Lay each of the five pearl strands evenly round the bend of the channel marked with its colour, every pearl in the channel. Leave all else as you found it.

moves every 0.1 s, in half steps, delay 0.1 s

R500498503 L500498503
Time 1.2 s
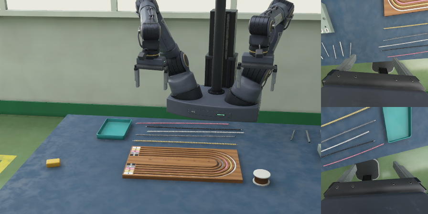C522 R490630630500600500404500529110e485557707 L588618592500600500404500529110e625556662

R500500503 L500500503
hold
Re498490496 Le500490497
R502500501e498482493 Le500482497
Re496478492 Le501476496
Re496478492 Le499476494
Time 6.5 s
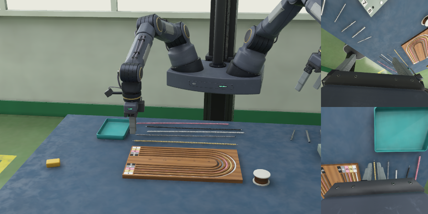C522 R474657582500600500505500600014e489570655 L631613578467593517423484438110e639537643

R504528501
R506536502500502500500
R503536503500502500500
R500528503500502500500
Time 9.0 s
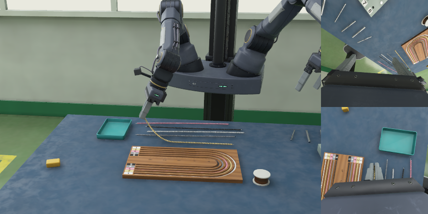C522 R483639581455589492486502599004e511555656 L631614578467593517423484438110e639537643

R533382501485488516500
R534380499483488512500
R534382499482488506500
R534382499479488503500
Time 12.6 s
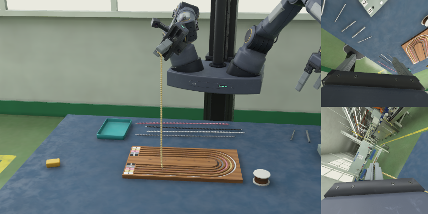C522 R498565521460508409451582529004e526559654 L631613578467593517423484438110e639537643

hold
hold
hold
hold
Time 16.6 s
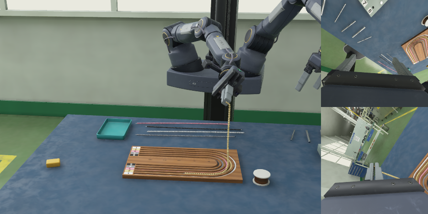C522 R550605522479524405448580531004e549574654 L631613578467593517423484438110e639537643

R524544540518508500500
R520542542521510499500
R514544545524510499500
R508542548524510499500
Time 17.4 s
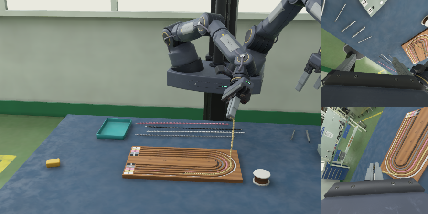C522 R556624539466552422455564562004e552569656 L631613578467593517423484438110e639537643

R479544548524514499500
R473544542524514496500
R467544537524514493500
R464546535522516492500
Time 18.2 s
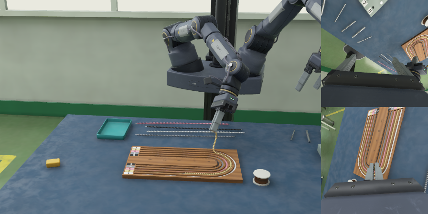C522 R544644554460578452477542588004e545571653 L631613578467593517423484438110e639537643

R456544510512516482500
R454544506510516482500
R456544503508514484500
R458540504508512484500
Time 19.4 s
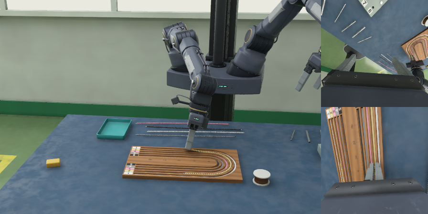C522 R524662556475593474507529596004e526585646 L631613578467593517423484438110e639537643

R497498503
hold
R497498503500502500510
R499498504500502500509
hold
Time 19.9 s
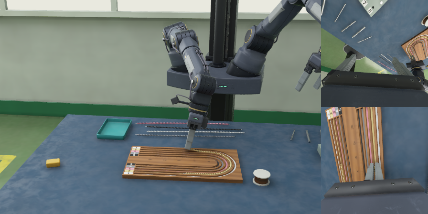C522 R524661556475593474508529595004e526585646 L631613578467593517423484438110e639537643

hold
hold
hold
R496494505
R492482509
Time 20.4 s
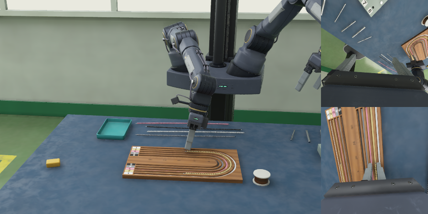C522 R524661556475593474508529595013e526585646 L631613578467593517423484438110e639537643

R479472519501498498500
R458468535505498494500
R436472553509500492500
R416478568512500489500
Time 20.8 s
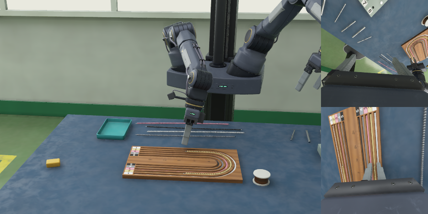C522 R520657559477594475507527596013e522575648 L631613578467593517423484438110e639537643

R408486577514498486500e408440528
R400492581517498486500e401454533
R397496584517500486500
R399502582518500484500
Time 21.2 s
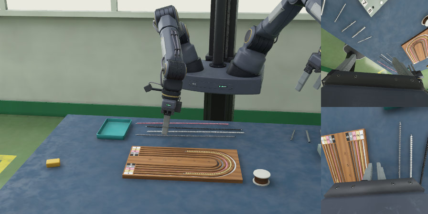C522 R501654574485598484509517598013e504561654 L631613578467593517423484438110e639537643

R409508576515498484500
R419512568514498486500
R437512555512500489500
R457514537509500492500
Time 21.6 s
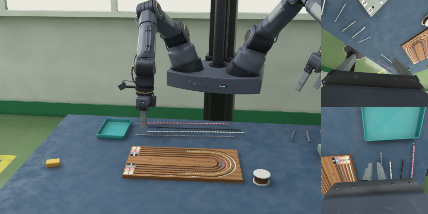C522 R481655590496600495509505599013e487557661 L631613578467593517423484438110e639537643

R474512522
R490508510503500500500
hold
hold
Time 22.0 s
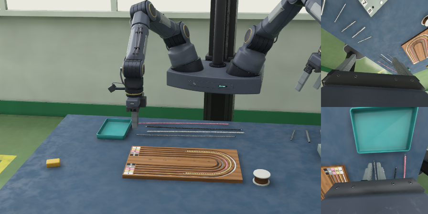C522 R475658596500600500509500600013e482558663 L631613578467593517423484438110e639537643

R500498503
R500504503
R504516501500498500500
R507530501500496500500
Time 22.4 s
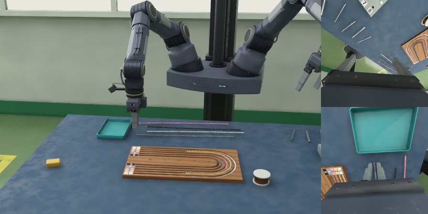C522 R475659595500600500509500600013e482559662 L631613578467593517423484438110e639537643

R506536502500496500500 L499498502
R503532503
R502522501
R500512503
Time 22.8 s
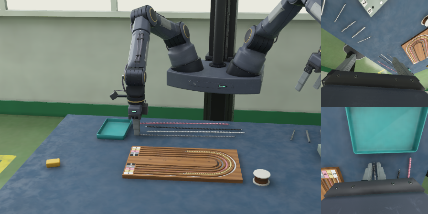C522 R476666595500600500507500600013e483563660 L630613578467593517423484438110e639537643

hold
R499500502
R499498502500500500487
hold
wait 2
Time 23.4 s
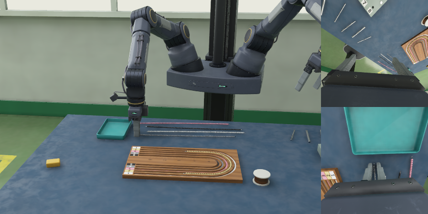C522 R476667595500600500507500600013e483564660 L630613578467593517423484438110e639537643

hold
hold
hold
hold
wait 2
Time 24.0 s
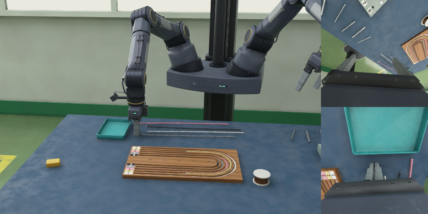C522 R476667595500600500507500600004e483564660 L630613578467593517423484438110e639537643

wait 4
R502500501
R503500500
hold
hold
R499498502
hold
R499496502499496504500
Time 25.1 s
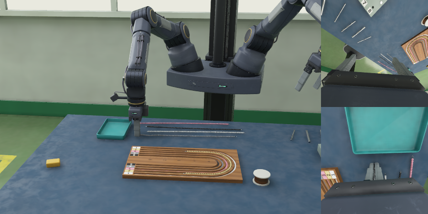C522 R477667595500600500507500600004e483564660 L630613578467593517423484438110e639537643

R502492501498494512500
R504482501499492517500
R507474501498488522500
R508464499498486527500e542468499
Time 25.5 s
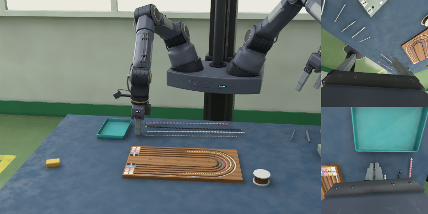C522 R477665595491600499502501600004e486561659 L630613578467593517423484438110e639537643

R511454499497484532500
R517442498497484532500
R520430501496482530500
R524416499493482531500
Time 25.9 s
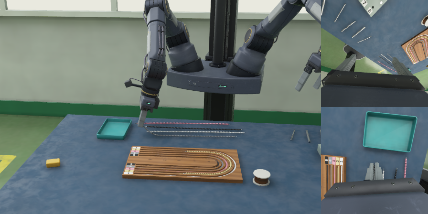C522 R480654594470595495490502599004e497553660 L631613578467593517423484438110e639537643

R527408499494482529500
R530396498493482525500
R531390500491484521500
R533388501490484515500e523446550
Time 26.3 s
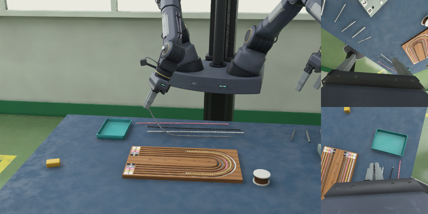C522 R486634593453587485476504597004e509540666 L631613578467593517423484438110e639537643

R534380499488484511500e512448554
R534378499486486507500e504450558
R534384499486486501500
R534384499484486497500
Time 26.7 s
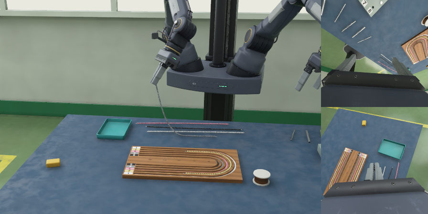C522 R494610593450582472465511593004e512528678 L631613578467593517423484438110e639537643

R533386501484486497500
R530396501485488496500
R527402499484488494500
R524410499485488493500
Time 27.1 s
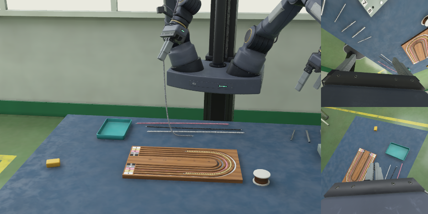C522 R501587592455579458456522587004e511520690 L631613578467593517423484438110e639537643

R521422499485488493500
R515438494488488493500
R511446486487488494500
R502460473487490494500
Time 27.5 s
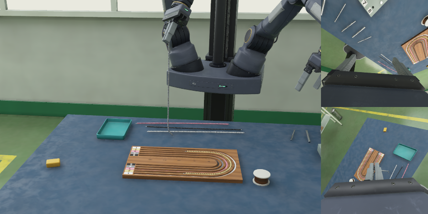C522 R505571591464576446450533580004e508517698 L631613578467593517423484438110e639537643

R495470459487492494500
R488480446485494493500
R484488438484494494500
R477494430483496496500
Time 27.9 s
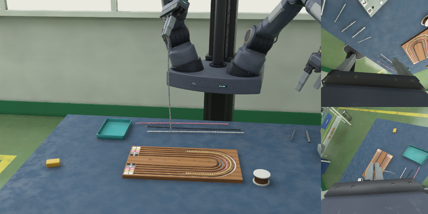C522 R504566581470572437448543574004e507518696 L631613578467593517423484438110e639537643

R475496423481498495500
R473498413478498495500
R469498402477498497500
R467498401474498497500
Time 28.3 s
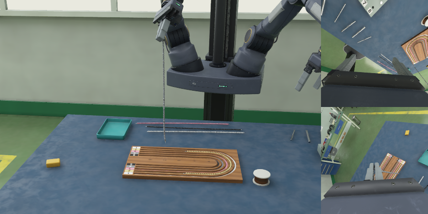C522 R499565563473563427448554566004e506523686 L631613578467593517423484438110e639537643

R468498404474498497500
R470498411474500497500
R474498422476500498500
R480498437478500498500
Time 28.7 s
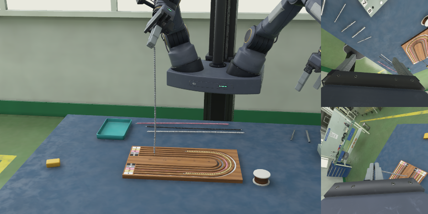C522 R492565542475550417449566556004e506535671 L631613578467593517423484438110e639537643

R483498448480500496500
R487496459483500499500
R488496467486500499500
R491498477490500500500
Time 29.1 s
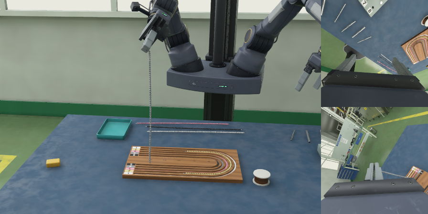C522 R489565531475540412450573547004e506545663 L631613578467593517423484438110e639537643

R492498488493500499500
R495498496
R499498502499500502500
hold
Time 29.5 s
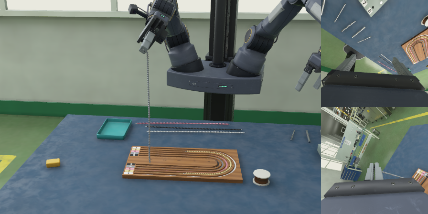C522 R488565528476536410450575544004e506549660 L631613578467593517423484438110e639537643

hold
hold
hold
hold
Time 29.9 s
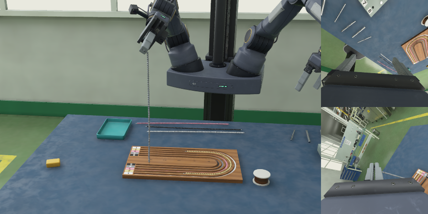C522 R488565528475536410450575544004e506550659 L631613578467593517423484438110e639537643

R498498506
hold
hold
hold
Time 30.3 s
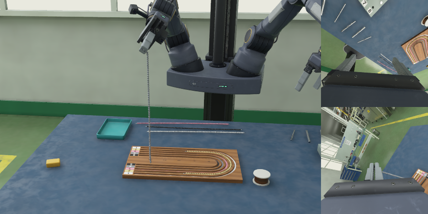C522 R488565528475536410450575544004e506549660 L631613578467593517423484438110e639537643

hold
hold
hold
hold
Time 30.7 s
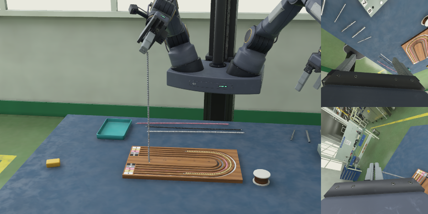C522 R488565528475536410450575544004e506549660 L631613578467593517423484438110e639537643

R502498504
R505500504
R509502505
R513504503
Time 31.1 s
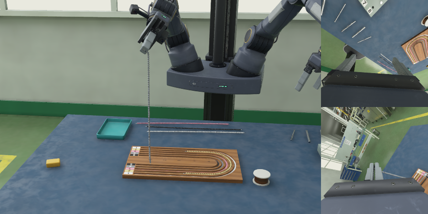C522 R489565528475536410450575544004e506549660 L631613578467593517423484438110e639537643

R516506503501500498500
R522510502
R526510503503500500500
R530508501
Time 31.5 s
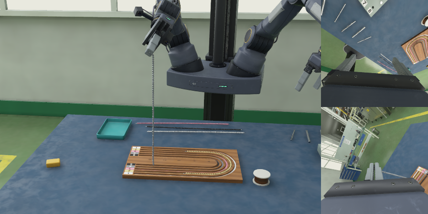C522 R493567528476537410450574544004e508549659 L631613578467593517423484438110e639537643

R533506501503498500500
R536508501
R538508500500498500500
R538510500500498500500
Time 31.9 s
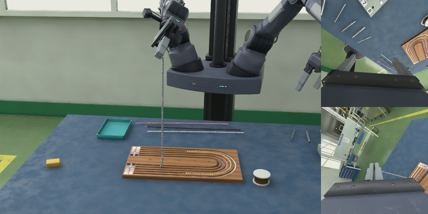C522 R500569527476539411450574545004e512550658 L631613578467593517423484438110e639537643

R538508500
R538508500500498500500
R537508502
R536508501500498500500
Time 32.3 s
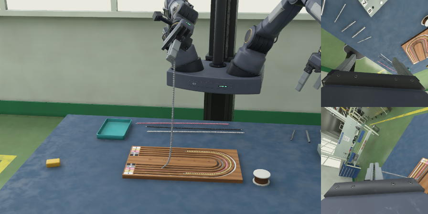C522 R509572526478539411449573545004e517551658 L631613578467593517423484438110e639537643

R533510501
R533516501500498500500e509512492
R530528501e509514492
R527540502503498500500e513518490
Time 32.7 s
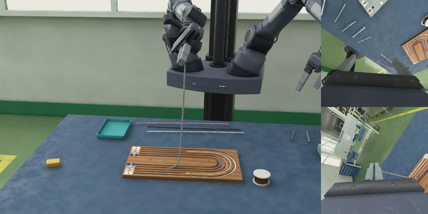C522 R516575526479539410448573544004e520552657 L631613578467593517423484438110e639537643

R528546500506498499500
R530548501
R533550501503498500500
R536548501
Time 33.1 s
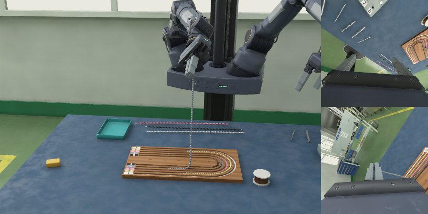C522 R523585525479541411448572546004e524555655 L631613578467593517423484438110e639537643

R538548500503498500500
R543550501503496500500
R543546501
R543542501500498500500
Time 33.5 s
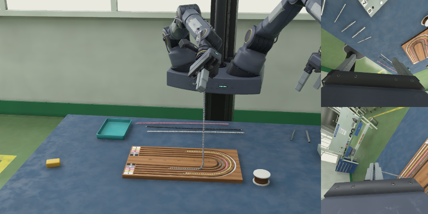C522 R531596524481543412447571546004e529560653 L631613578467593517423484438110e639537643

R542538503500498500500
R537536505
R535536508
R533534514503500500500
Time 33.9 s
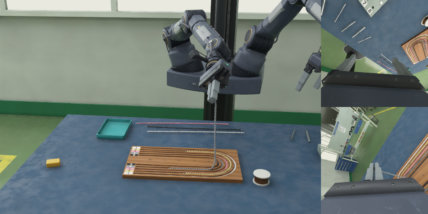C522 R540604524482543412446571546004e534565652 L631613578467593517423484438110e639537643

R530534520507502501500
R528534526510504500500
R523536529512506502500
R520534532512506502500
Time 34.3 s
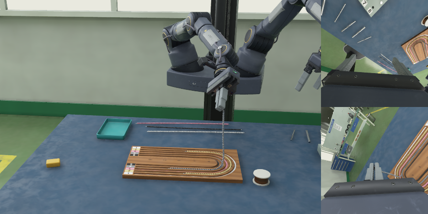C522 R547612528480548414447568550004e539567653 L631613578467593517423484438110e639537643

R514534537513508503500
R510532539516510503500
R503534541516512503500
R498534540514512501500
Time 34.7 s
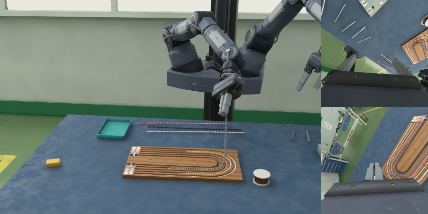C522 R550620534474556421449561560004e543567654 L631613578467593517423484438110e639537643

R491534539516512503500
R485534540516512503500
R480536538514512501500
R475534534514514501500
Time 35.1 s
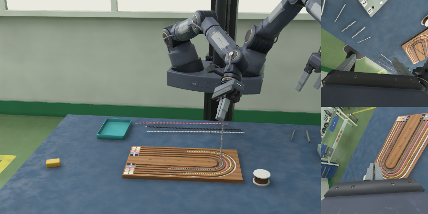C522 R548627542467564430454553571004e545566655 L631613578467593517423484438110e639537643

R467534530513514500500
R464534525511514499500
R461536520511514496500
R461536512509514492500
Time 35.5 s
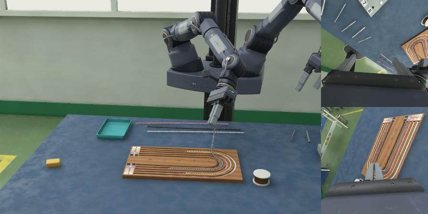C522 R542635547460570440462547580004e544567654 L631613578467593517423484438110e639537643

R459536505506516489500
R459534500506514487500
R458538501506514484500
R458542504504514483500
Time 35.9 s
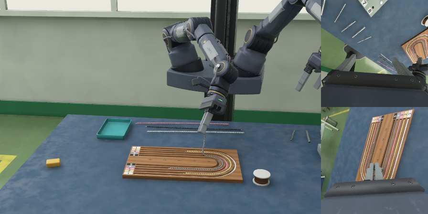C522 R533643548461576448474545586004e539572651 L631613578467593517423484438110e639537643

R457544506504514483500
R455546507507514482500
R454546509507514482500
R454546509507514482500
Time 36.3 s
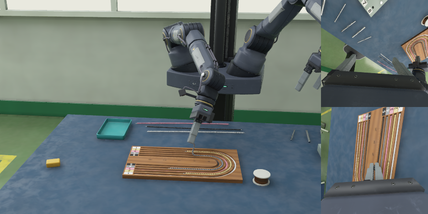C522 R524653549466583456489543590004e532577648 L631613578467593517423484438110e639537643

R458538507506512484500
R465530508504510485500
R469516506505508488500
R474506507505506491500
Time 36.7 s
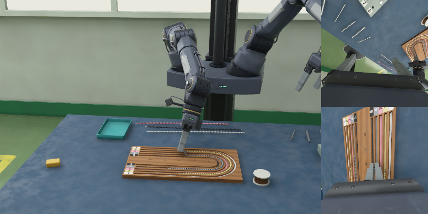C522 R516661549472588462502540592004e524583646 L631613578467593517423484438110e639537643

R479500506502504494500
R485498506501504496500
R492496504
hold
